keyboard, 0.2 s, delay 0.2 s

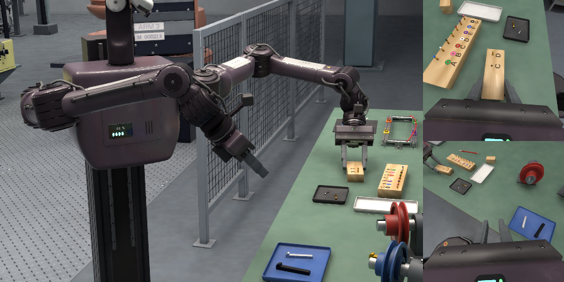R 95 506 1501, 62 75 21, 32 0 -95, 23. L 400 654 1955, -10 75 -66, -99 0 15, 44. Camera 1526, -1 28 96, 100 3 0

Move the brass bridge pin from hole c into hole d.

L> a1 z26
